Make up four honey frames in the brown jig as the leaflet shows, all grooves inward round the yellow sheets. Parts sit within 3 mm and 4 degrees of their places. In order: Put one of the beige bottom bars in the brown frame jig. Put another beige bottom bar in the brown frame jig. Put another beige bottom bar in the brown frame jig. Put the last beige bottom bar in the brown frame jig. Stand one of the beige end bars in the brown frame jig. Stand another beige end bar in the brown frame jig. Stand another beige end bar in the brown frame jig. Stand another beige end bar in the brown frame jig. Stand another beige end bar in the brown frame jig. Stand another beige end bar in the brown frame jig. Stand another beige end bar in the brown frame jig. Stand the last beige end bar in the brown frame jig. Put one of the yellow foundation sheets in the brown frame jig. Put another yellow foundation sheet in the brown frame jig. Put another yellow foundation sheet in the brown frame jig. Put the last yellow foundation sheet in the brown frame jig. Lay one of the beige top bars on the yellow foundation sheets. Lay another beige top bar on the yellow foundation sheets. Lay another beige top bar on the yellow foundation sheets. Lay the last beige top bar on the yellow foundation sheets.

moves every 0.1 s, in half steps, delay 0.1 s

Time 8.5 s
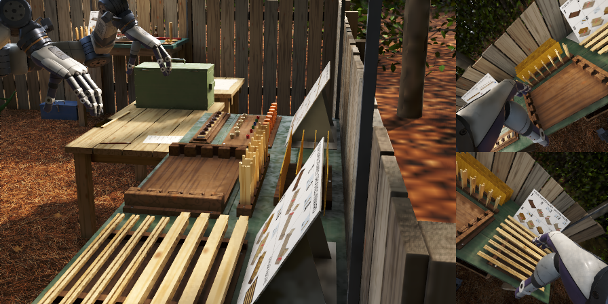C517 R414570548500600500598500481096t515488623i521606624m504606625r487607622l472604602e332567513 L438572678500600500402500519096t515512623i521394624m504394625r487393622l472396602e383566748

hold
L502500504
L504502516503502501500e492496511
L508508536504504500500e479486528
L514512563509504500500e465476544
L517518591510504501500e450478559
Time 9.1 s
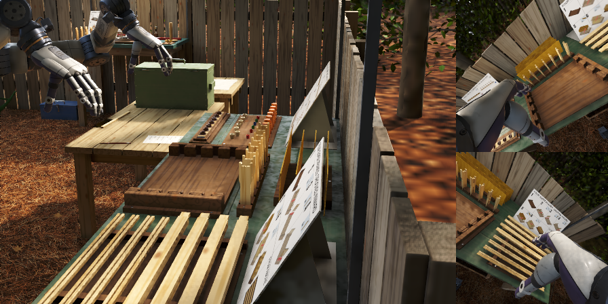C517 R414571548500600500598500481096t515488623i521606624m504606625r487607622l472604602e332567513 L439573683500600502402499520096t515512623i521394624m504394625r487393622l472396602e379563753

L516522614508506502500e433476570
L512530632505504502500e420480575
L506536645503502501500e410484574
L498538647498502501500e404496570
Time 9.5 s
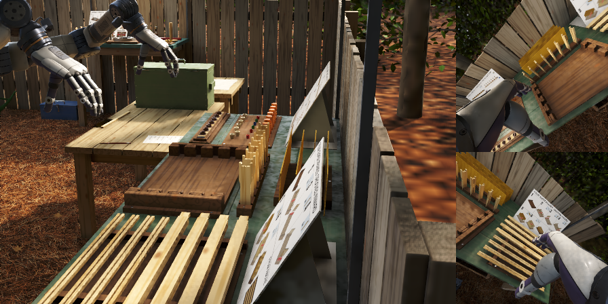C517 R414571548500600500598500481096t515488623i521606624m504606625r487607622l472604602e332567513 L442579707499600508403497523096t515512623i521394624m504394625r487393622l472396602e364559767

L490542642493500499500e404506561
L484544625492498498500e412508548
L482542605492498498500e422514537
L484532579492498498500e441514525
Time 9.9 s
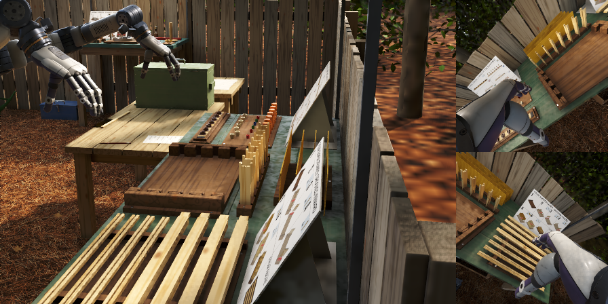C517 R414571548500600500598500481096t515488623i521606624m504606625r487607622l472604602e332567513 L440587734499600504403498523096t515512623i521394624m504394625r487393622l472396602e346561777

L488524550495498498500
L495512523497498499500
hold
hold
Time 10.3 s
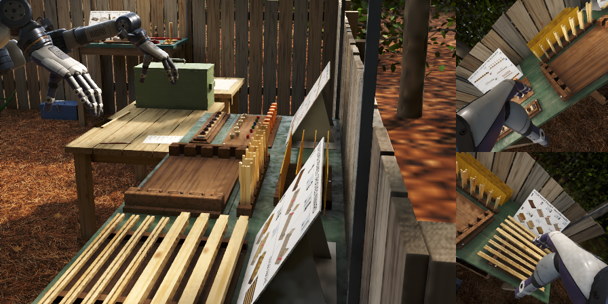C517 R414570548500600500598500481096t515488623i521606624m504606625r487607622l472604602e332567513 L438591743500600500403500522096t515512623i521394624m504394625r487393622l472396602e341563779

L499500498
hold
hold
R501500502
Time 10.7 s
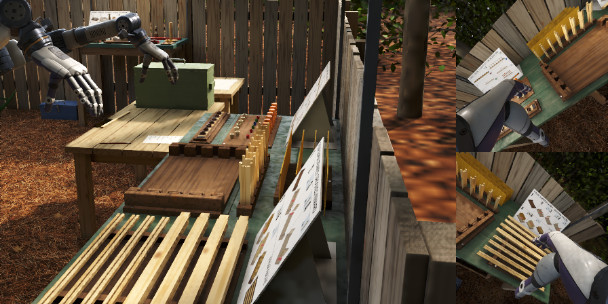C517 R414570548500600500598500481096t515488623i521606624m504606625r487607622l472604602e332567513 L438591743500600500402500522096t515512623i521394624m504394625r487393622l472396602e340563779

R502498504e496486497 Le502500499
R504496507497498499500e488470495
R502496508e483456493
R500498504e477456492
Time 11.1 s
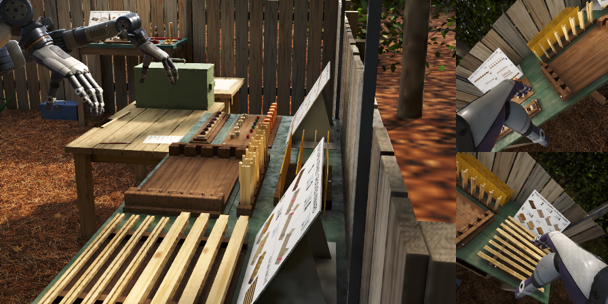C517 R415570549500600499598500482096t515488623i521606624m504606625r487607622l472604602e330562513 L438591743500600500402500522096t515512623i521394624m504394625r487393622l472396602e341563779

R499498498e476454493
R499502494e473462492
R498504492503502501500e477466495 L500500500
R497504495e479474495
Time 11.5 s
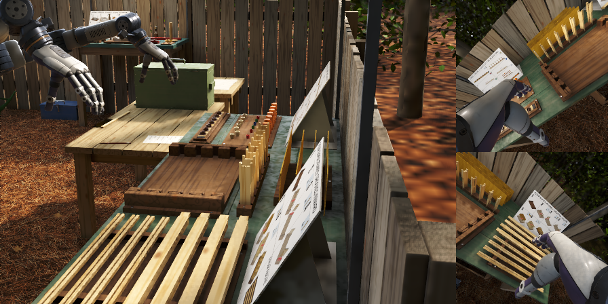C517 R414570548500600499598500482096t515488623i521606624m504606625r487607622l472604602e325554511 L438591743500600500402500522096t515512623i521394624m504394625r487393622l472396602e341563779

R497502495e487484498
hold
hold
hold
B501500500
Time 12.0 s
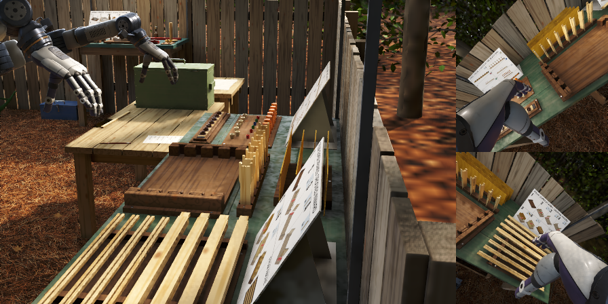C517 R414571548500600500598500481096t515488623i521606624m504606625r487607622l472604602e324552511 L438591743500600500402500522096t515512623i521394624m504394625r487393622l472396602e341563779

B508500501
B522500502
B537500504
B549500506
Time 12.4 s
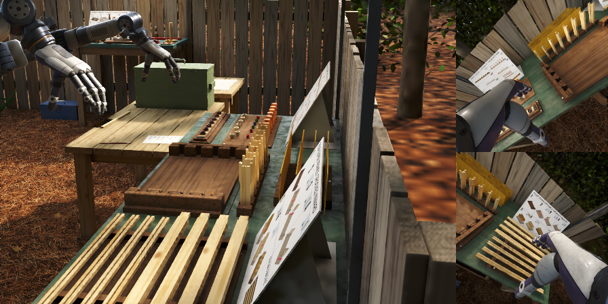C517 R420570547501600500598499482096t515488623i521606624m504606625r487607622l472604602e332552510 L444590742501600500402501522096t515512623i521394624m504394625r487393622l472396602e347563778

B558500507
B563500507
B565499507
B560498507
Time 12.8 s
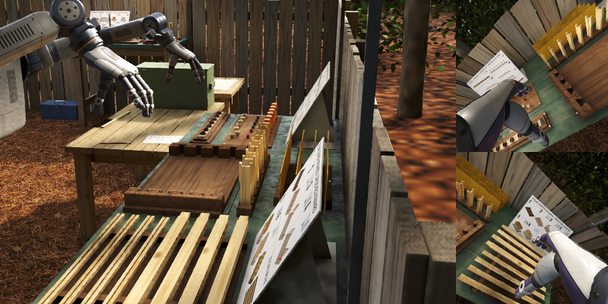C517 R449571545500600500599500484096t515488623i521606624m504606625r487607622l472604602e359552506 L468591741500600500402500520096t515512623i521394624m504394625r487393622l472396602e369563775

B553499506
B543499505
B530499503
B515500502
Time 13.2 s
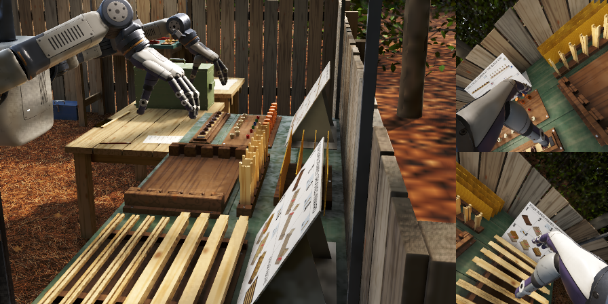C517 R469571543499600500599501485096t515488623i521606624m504606625r487607622l472604602e380552503 L485592739500600500402500518096t515512623i521394624m504394625r487393622l472396602e386563772

hold
hold
hold
R502500499
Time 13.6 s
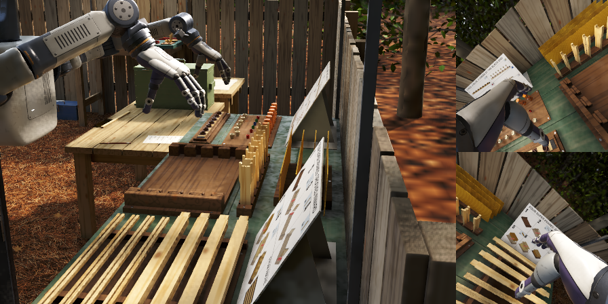C517 R469570544500600500599500485096t515488623i521606624m504606625r487607622l472604602e381552503 L484591740500600500402500518096t515512623i521394624m504394625r487393622l472396602e386563772

hold
hold
hold
hold
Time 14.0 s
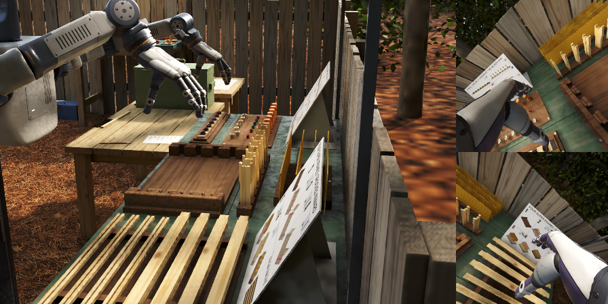C517 R469571544500600500599500486096t515488623i521606624m504606625r487607622l472604602e381552503 L485591740500600500402500518096t515512623i521394624m504394625r487393622l472396602e386563772

hold
hold
hold
Lr500504501
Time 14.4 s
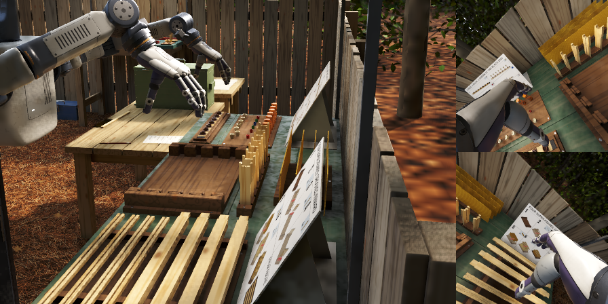C517 R470571544500600500599500486096t515488623i521606624m504606625r487607622l472604602e381552503 L485591740500600500402500518096t515512623i521394624m504394625r487393622l472396602e386563772

Li501500500m501500500r500524499l501512505
Li502500500m502500500r501558481l504543504
Lr502560455l507563481
Li502500500r503539449l506551456
